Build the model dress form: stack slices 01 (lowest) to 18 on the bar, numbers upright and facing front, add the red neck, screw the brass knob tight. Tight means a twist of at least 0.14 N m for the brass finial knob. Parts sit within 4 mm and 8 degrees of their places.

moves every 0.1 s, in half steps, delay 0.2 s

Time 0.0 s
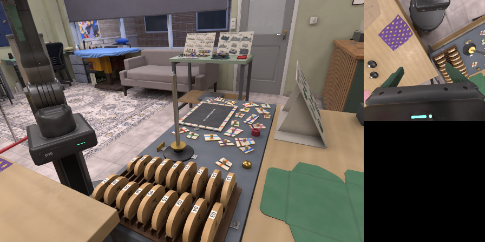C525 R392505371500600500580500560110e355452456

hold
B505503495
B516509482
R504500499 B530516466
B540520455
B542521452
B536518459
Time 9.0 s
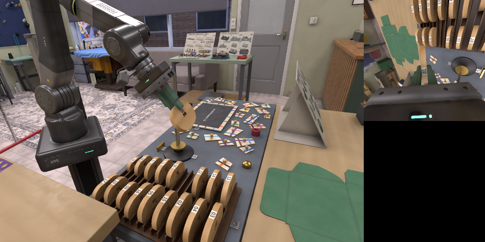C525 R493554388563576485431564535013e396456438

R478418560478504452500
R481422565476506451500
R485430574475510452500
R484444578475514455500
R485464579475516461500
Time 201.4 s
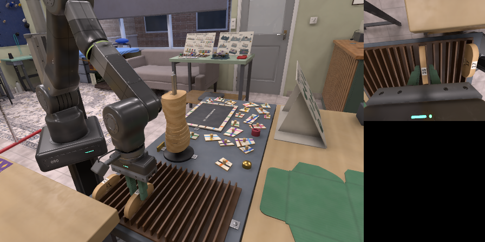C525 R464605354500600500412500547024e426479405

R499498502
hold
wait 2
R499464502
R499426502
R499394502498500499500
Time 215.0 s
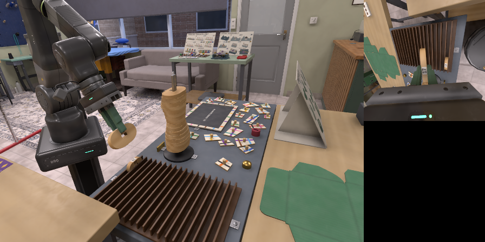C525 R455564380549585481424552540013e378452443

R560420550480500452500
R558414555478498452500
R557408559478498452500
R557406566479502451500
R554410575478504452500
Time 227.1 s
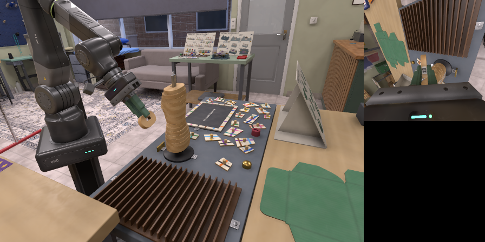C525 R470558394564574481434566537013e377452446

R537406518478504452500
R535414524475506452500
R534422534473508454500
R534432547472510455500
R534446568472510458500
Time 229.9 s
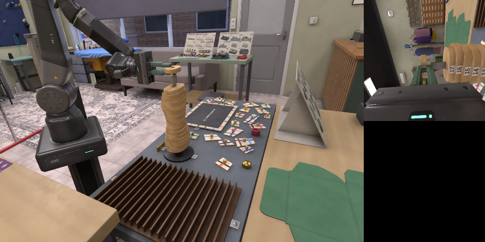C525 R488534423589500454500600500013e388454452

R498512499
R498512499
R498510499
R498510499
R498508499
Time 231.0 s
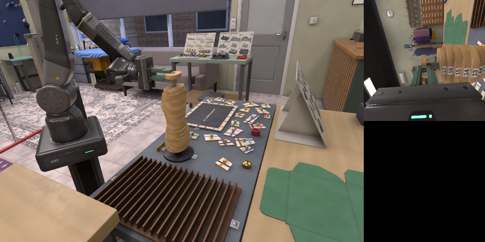C525 R488539423589500454500600500013e394455454

R498504499
hold
hold
R498498499500500500511
hold
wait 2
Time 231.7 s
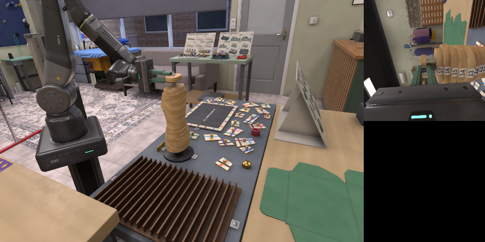C525 R488541423589500454500600500013e396455454

hold
hold
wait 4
R494502500
R492502504
R490502505
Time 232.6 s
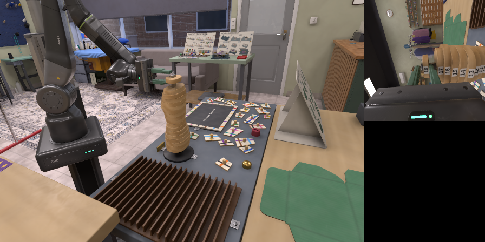C525 R488541423589500454500600500024e396455454

R489502504
R489504504
R490504502
R490504502
R489502504
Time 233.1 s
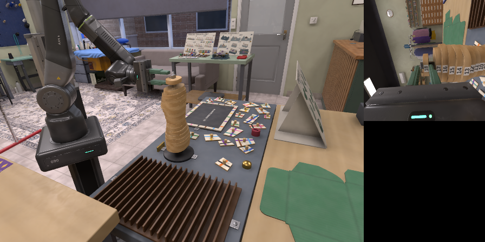C525 R486542425589500454500600500024e396455455

R485502506
R481498507
R484478507
R488456505
R493434502
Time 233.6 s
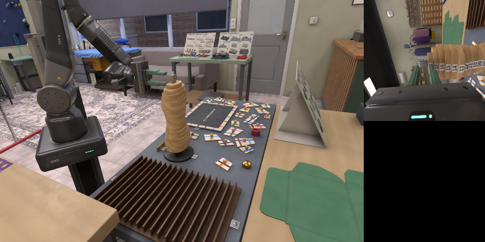C525 R482542426589500454500600500024e392454455

R497422500
R498426499
R498442499
R500466500
hold
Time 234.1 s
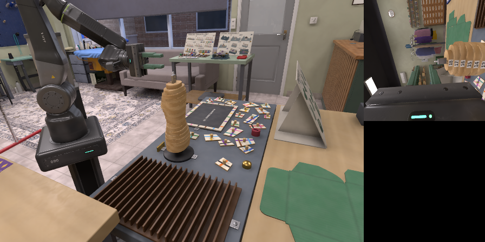C525 R481526427589500453500600500024e371452449

hold
hold
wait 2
B499507500
B497520500
B495535500
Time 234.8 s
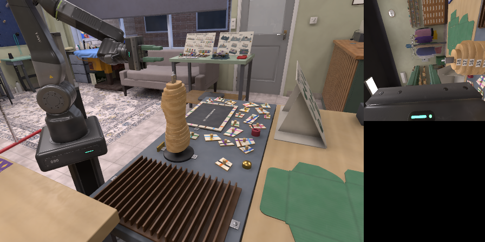C525 R481522427589500454500600500024e366452448

B493547499
B492555499
B492560499
B492560500
B492556500
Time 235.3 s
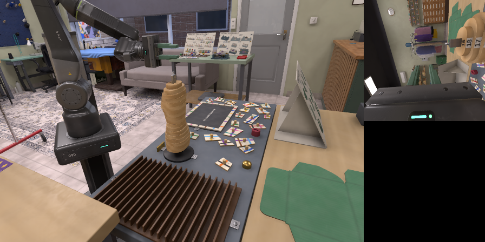C525 R499522440589500453500600500024e387452463

B493548499
B494538499
B496525500
hold
hold
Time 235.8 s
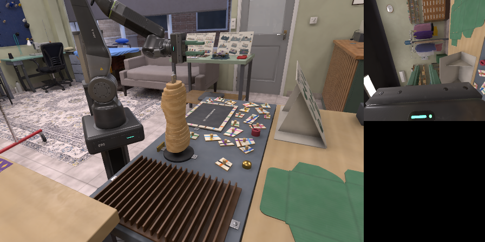C525 R520522454588500453500600500024e404452475

hold
R524528494508492509528 B500501500
R550556490517486517500
R568576484525480523500
R575586482528476529500
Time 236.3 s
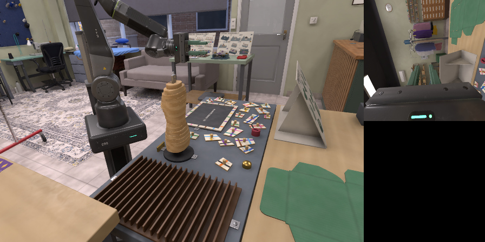C525 R525525455590506457496600504024e411452478

R575596479530476533500
R571602478532478537500
R562604476531482541500
R553604477528488544500
R550600484525492548500
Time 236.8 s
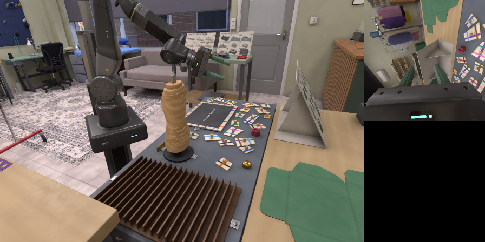C525 R545550450590540481465590525052e437455476

R549594492524492549500
R551588498523496551500
R550584503520500551500
R549580504513506550500
R546576505507510550500
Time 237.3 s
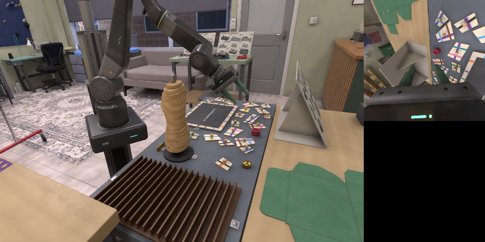C525 R558573447567574498432562538052e458463472

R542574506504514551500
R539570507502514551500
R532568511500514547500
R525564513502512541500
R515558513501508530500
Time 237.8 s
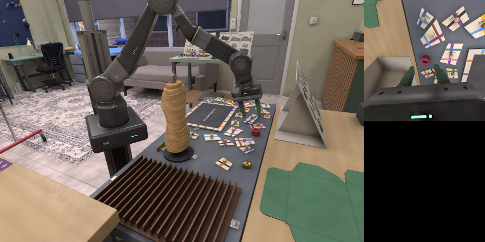C525 R572596449521598500415518550052e490486472

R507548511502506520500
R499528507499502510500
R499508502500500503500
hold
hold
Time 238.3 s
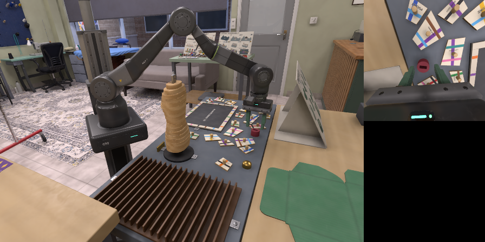C525 R575609451500600500417500556052e500499472

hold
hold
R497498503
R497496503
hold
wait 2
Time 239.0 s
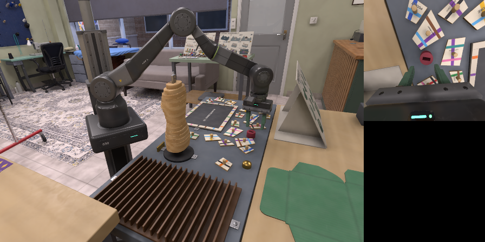C525 R575608452500600500417500555052e500499473

R486504491
R474510484
R473518482
R481522489
R490526494
R494524498
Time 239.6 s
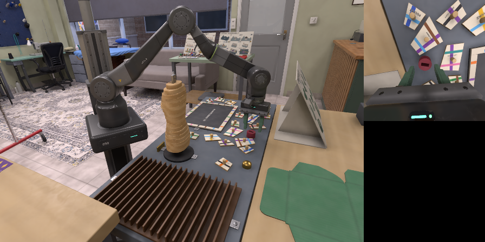C525 R571612449500600500417500555052e499498471

R497516500
hold
hold
hold
R498496499500500500460
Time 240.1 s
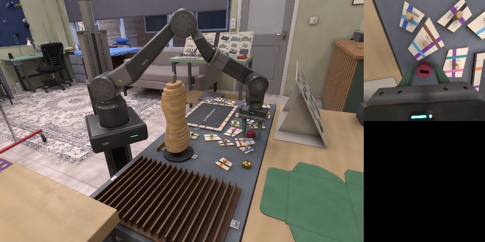C525 R570616448500600500417500555052e500500470

R498498499500500500460
R497498500500500500460
R499498502500500500460
R499498502500500500490
R497498500500500500490
R497498500500500500490
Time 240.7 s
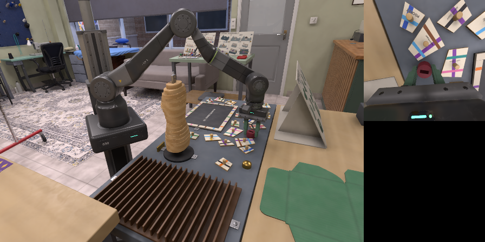C525 R570616448500600500417500555036e500500470

hold
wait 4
R497464500
R493428499498502499500
R472404492500512500500
R448400485502522501500
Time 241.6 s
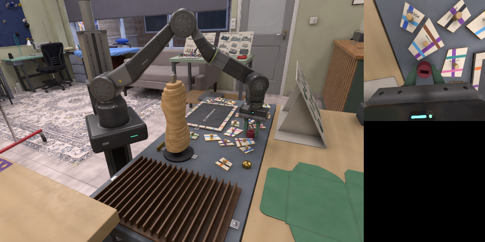C525 R570611448500600500417500555036e497496471

R431398476502530501500
R423402474500534503500
R419404471500536503500
R418406470500536503500
R418404470500536503500
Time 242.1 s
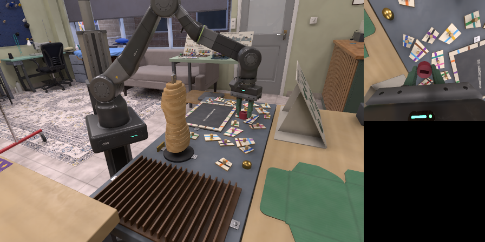C525 R557588443500600501430499571036e483480469

R417404472500536503500
R417406472499536502500
R414408472499534502500
R413410473499536502500
R411410475500536503500
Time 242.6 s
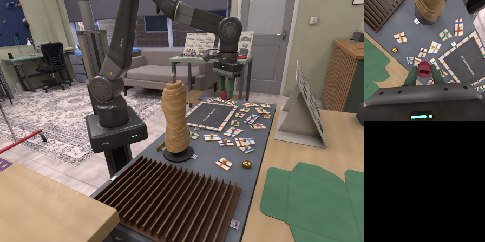C525 R536563436499600501457499590036e459464468

R410412474502536501500
R410412474500536500500
R407412474500538500500
R410414474499538502500
R416420476497534500500
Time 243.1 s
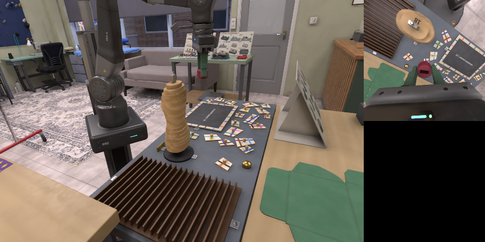C525 R510537428500600502492498600036e430454471

R426428479497530500500
R440442484499524502500
R456458487499518502500
R478482492499510502500
R491502498
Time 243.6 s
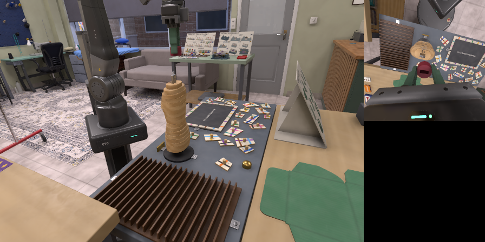C525 R492519423501600500518500598036e416452475

R500512500
R500510500
R500506500
R498504499
hold
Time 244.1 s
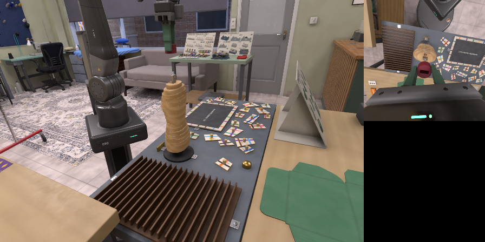C525 R489519422500600500523500597036e414452476

hold
R499500502
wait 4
R498500499
hold
hold
R500500500
hold
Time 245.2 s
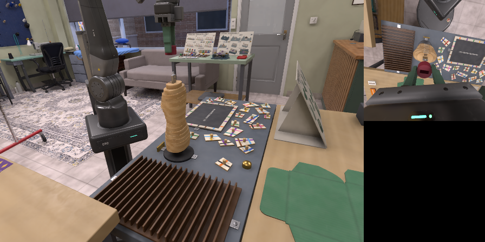C525 R489520422500600500523500597036e415452476

R502512501
R503536503500502500500
R503552503
R503552503
R500540503
R499524502
R500512500
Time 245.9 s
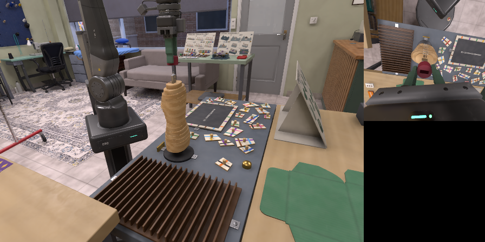C525 R490529422500600500524500597036e416452475

hold
hold
hold
R497500500
R497502500
R497506500
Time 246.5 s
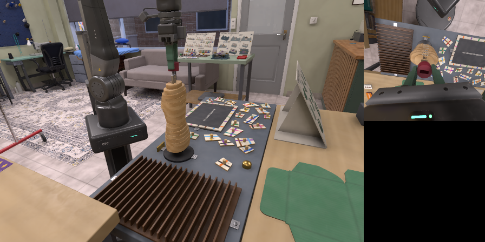C525 R490533422500600500523500597036e417452475

R499510502
R499510502
R498510499
R498510499
R497512500
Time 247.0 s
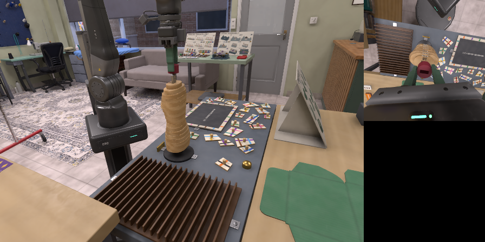C525 R490535422500600500523500597036e417452475

R499510502
R500510500
R500510500
R497512500
R497512500
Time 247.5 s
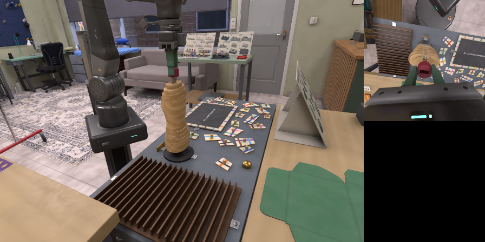C525 R490538422500600500523500597036e418452474

R500510500
R500510500
R500510500
R497512500
R497512500
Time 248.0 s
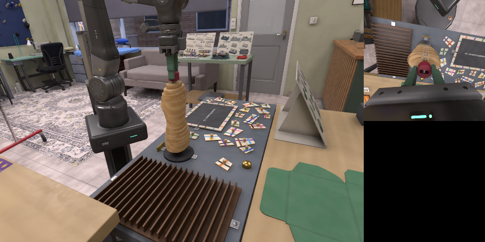C525 R490541422500600500523500597036e419452474

R500508500
R500502500
hold
hold
R499500502500500500516
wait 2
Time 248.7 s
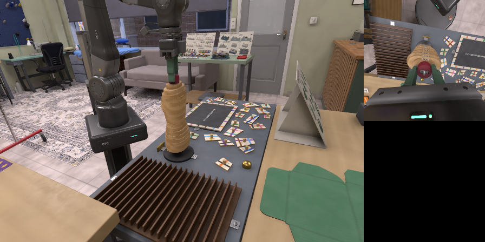C525 R490543422500600500523500597036e420452474

hold
hold
hold
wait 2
R498466499500500500494
R503438497500498500500
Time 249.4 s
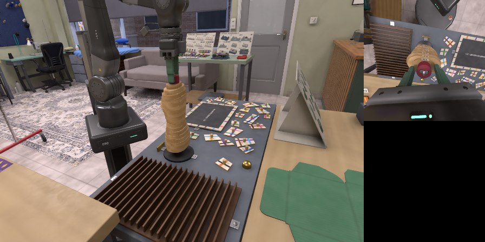C525 R490543422500600500523500597052e420452474

R529452488501488498500
R561490478501476498500
R581534469500466500500
R585564467500460500500
R581582466500460500500
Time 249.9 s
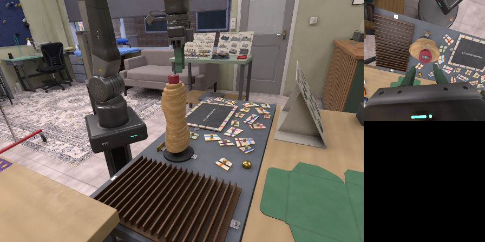C525 R498536419500600500512500599046e423453472

R575590467500460500500
R570596467500460500500
R565598469500460500500
R564598470500462497500
R564598470500462497500
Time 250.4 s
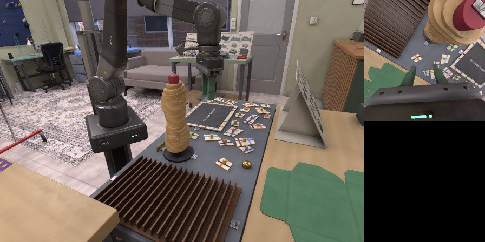C525 R519559410499600501475499597046e449460460

R564598470498462499500
R565598469498462499500
R566598472500462497500
R563596472500464497500
R555592475500466497500
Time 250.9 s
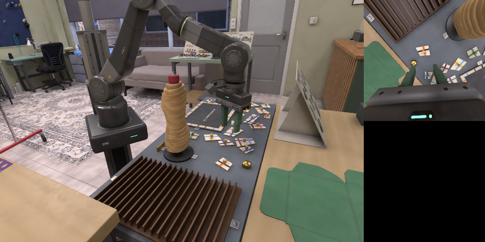C525 R537585402499600500443499582046e472476450

R545584478500470497500
R530568483500480497500
R516552490498488499500
R505528497498494499500
R500510500
